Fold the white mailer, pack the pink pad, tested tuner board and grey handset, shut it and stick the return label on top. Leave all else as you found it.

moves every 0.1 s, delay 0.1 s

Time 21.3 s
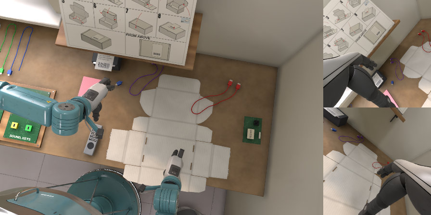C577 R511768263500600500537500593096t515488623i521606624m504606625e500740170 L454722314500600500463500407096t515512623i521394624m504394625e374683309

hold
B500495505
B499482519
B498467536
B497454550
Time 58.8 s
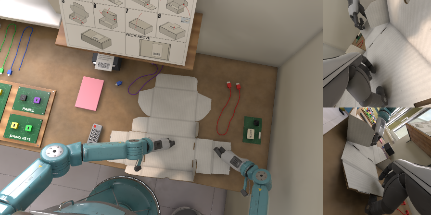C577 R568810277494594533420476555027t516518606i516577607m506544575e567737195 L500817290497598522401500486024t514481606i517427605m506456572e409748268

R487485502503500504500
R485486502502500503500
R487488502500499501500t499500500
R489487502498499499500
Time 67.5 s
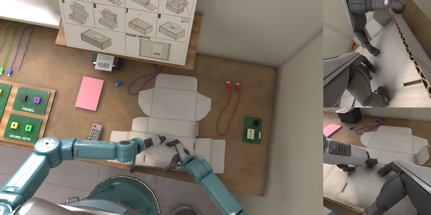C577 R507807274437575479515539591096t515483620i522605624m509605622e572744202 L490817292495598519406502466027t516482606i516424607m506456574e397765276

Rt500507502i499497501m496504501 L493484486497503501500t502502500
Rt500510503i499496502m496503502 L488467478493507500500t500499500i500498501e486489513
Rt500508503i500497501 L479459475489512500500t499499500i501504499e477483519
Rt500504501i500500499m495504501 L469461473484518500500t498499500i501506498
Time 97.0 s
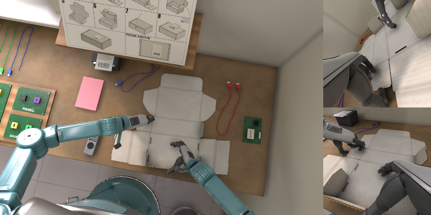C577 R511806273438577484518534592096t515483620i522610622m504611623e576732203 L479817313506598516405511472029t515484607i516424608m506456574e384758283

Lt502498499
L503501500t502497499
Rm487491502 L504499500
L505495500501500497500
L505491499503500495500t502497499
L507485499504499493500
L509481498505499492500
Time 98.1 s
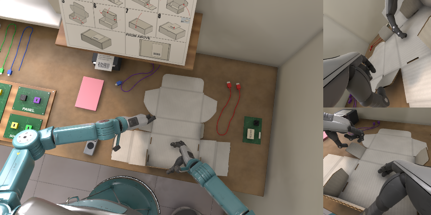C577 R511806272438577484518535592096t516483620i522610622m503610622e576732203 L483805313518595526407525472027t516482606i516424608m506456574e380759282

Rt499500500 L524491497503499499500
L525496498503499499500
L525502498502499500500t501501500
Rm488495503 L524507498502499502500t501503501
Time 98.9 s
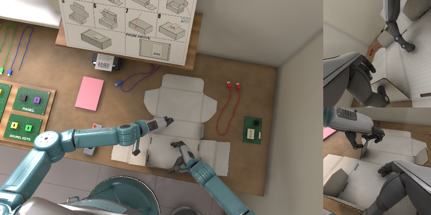C577 R511806273438577484518534592096t515482620i522610622m503609623e576732203 L501804311511594531406520472027t517482606i516424608m506456574e399759281

L520516498502500508500t500502501e532489495
Rm488497503 L517517499501500507500
Rm488497502 L513517500501500506500t499501500
L510517500501500506500t499500500
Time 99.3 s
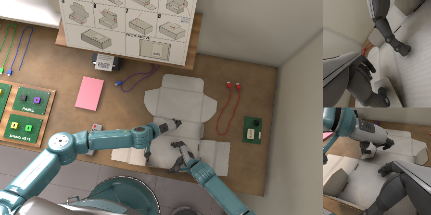C577 R511806273438577484518534592096t515483620i522610622m504610623e576732203 L508810310500594533405510472029t517484607i516424608m506456574e413754279

Rm488498502 L507514500
L505510500501500501500t500499499
L502506501
L501503501t501499499
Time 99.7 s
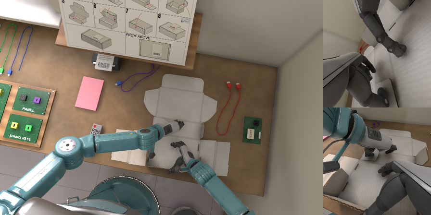C577 R511806272438577484518534592096t515483620i522610622m504610623e576732203 L510814309496594535404507472029t515484607i516424608m506456574e419754275

Rm489498502 L497488502t501499499
L493471502
L486459503t501500500
L483459504e478485521
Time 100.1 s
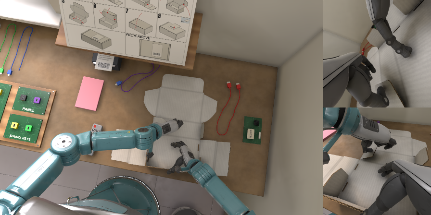C577 R511806272438576484518535592096t515483620i522610622m504610623e576732203 L508806310497594535404507472027t516482606i516424608m506456574e416753278

Rm488499502 L488475503
L496492502
L500500501
Rt501500500
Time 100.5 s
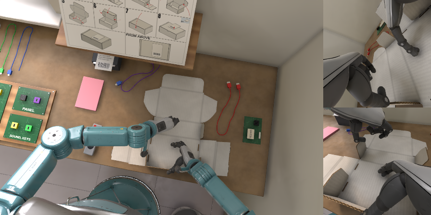C577 R511806272438576484518535592096t515483620i522610622m504610623e576732203 L504797310497594535404507472028t517482606i516424608m506456574e410749283

hold
hold
Rm488500502
Lt499501500i500499499
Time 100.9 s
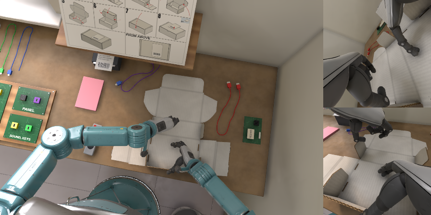C577 R511806272438576484518535592096t515483620i522610622m504610623e576732203 L504797310497594535404507472028t517483606i516424608m506456574e410749284

L501501502497497498500t498506507i499494506e500498502
L500499503492492496500t499507508i499493508e498495504
L497497505486485491500e494494506
L495496506479479487500e489494507
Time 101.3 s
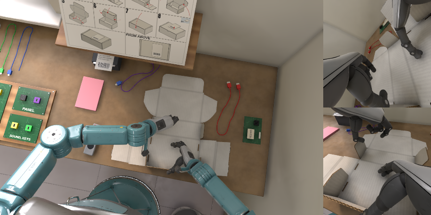C577 R511806272438576484518535592096t515483620i522610622m504611623e576732203 L503796311498596528407509464037t515489613i515417615m506456574e409748284

L494495507475474484500t500501501e486495507
Rt500501500 L494495508473472482500e484496508
Rm487501502 L494495507472471482500e482505503
L493496507472471482500e482515497
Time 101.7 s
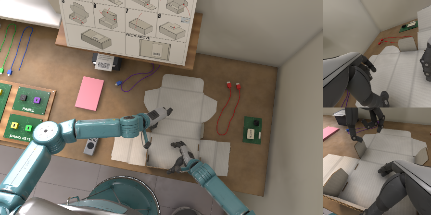C577 R511806272438576484518535592096t515483620i522610622m504611623e576732203 L501794312519598495431509429039t515490615i515416616m506456574e404746287

L493497506472471482500
L492497506472471482500
L492498506472471482500
L493498505472471482500
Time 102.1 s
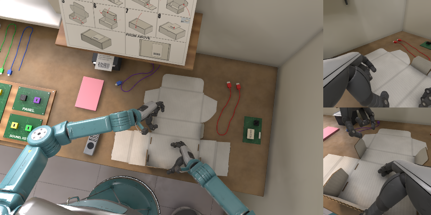C577 R511806272438576484519535592096t515483620i522610622m504611623e576732203 L499791313551581472467488406039t515490615i515416616m506456574e396753285

L493499504473471482500
L493498503473472482500e490524483
L494500502473473483500e492523481
Rm487501502 L495503502475474484500e496523478
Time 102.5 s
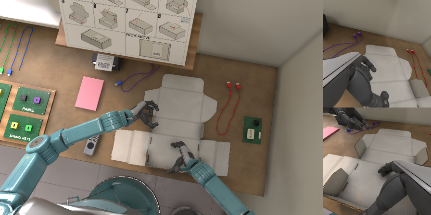C577 R511806272438577484519535592096t515483620i522610622m504611623e576732203 L497789314581551473499455411039t515490615i515416616m506456574e391764278

L497511501481479488500
L498521501487486492500
L500529501493493496500
L501534501
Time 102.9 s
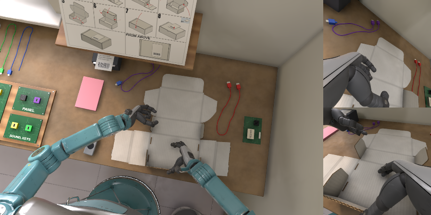C577 R511806272438577484519535592096t515483620i522610622m504611623e576732203 L495794315594532486511433426039t515490615i515416616m506456574e390773269

Rm487502501 L502530500
L502522500
L502512497500500500500
L503505493
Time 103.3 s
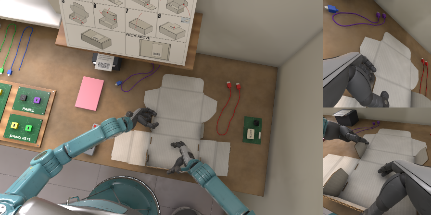C577 R511806272438577484519535592096t515483620i522610622m504611623e576732203 L496804314594531486512433427039t515490615i515416616m506456574e392775265

L502497490500500499500e496503497
L501491488501501498500
L499486487503501496500
L498484485504502495500
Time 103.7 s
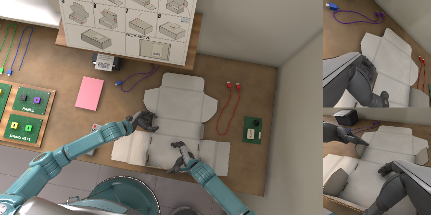C577 R511806272438577484519535592096t515483620i522610622m504611623e576732203 L496802310595529486509434426040t515490615i516414616m506456574e390777264

L497484482506502494500
L496486479508502493500i499504500
L495490475511503492500i498505499
L495493472513503491500i498506499
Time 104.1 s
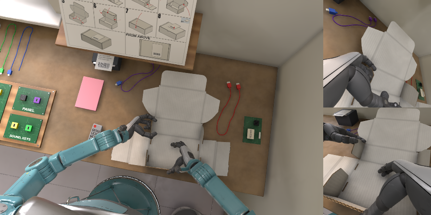C577 R511806272438576484518535592096t515483620i522610622m504611623e576732203 L495794303597521486501442418041t515490615i517413616m506456574e385780259

Rm486503501 L495498471514503493500i498507499
L496503472514503496500i498506500e488510473
L497507474513502497500i498506500e490508475
L497510477512502498500i497504500e492508475
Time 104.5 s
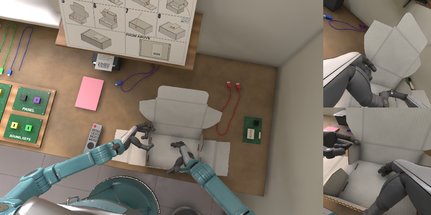C577 R511806272438576484518535592096t515483620i522610622m504611623e576732203 L493792292598516486493462408039t515490615i516417616m506456574e379785248

L497513480510502499500i497503500e494507476
L498515484508502499500e496505479
L498515489507501499500e497504483
L498514493506501499500i497498500
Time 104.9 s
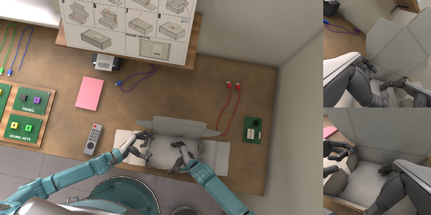C577 R511806272438576484518535592096t515483620i522610622m504611623e576732203 L492795284598515485489478403036t515490615i516421616m506456574e376787239

L499513496504501500500i497497500
L499512498503501501500i497495500
L500514500505501500500i497495500
L500517503509501499500i497495499
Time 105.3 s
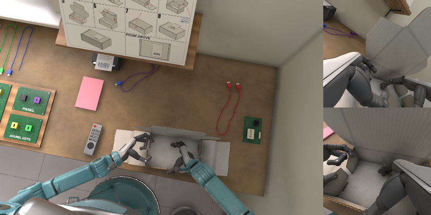C577 R511806272438576484518535592096t515483620i522610622m504611623e576732203 L491797282598515485487489401038t515490615i516419616m506456574e376788235

L500516504508501500500i496495499
Rt500500501
Lt494500500i496496500
Rm486503501 Lt493500500i496496500
